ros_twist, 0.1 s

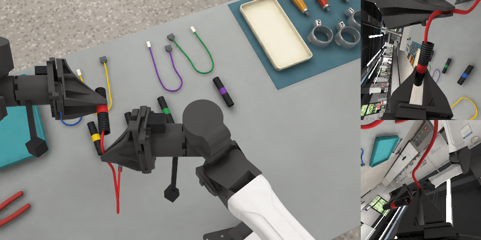R 280 -44 268, 22 97 -6, -84 22 50, 3. L 389 -43 261, 1 -94 -34, -16 33 -93, 20. Camera 154 -147 760, 32 -8 -94, -22 -98 1

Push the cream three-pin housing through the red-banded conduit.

right_twist: {linear: {x: 0.000, y: 0.000, z: 0.000}, angular: {x: 0.00, y: 0.00, z: 0.00}}
right_gripper: {position: 0.000}
left_twist: {linear: {x: 0.000, y: 0.000, z: 0.000}, angular: {x: 0.00, y: 0.00, z: 0.00}}
left_gripper: {position: 0.016}
